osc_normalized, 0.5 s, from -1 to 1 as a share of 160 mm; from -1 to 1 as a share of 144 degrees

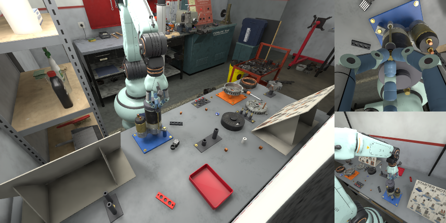R 340 -55 256, 0 0 -100, -77 -64 0, 6, tips 0 -10 146, 10 6 146, -10 6 146. Base. Camera 802 -302 658, -64 41 -65, 55 84 -1

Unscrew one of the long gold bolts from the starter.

[0.000, 0.000, 0.002, 0.000, -0.001, 0.385, 1.00, 0.000, 0.000, 0.000, 0.000, 0.000, 0.000, 0.000, 0.000, 0.000, 0.000, 0.000, 0.000]
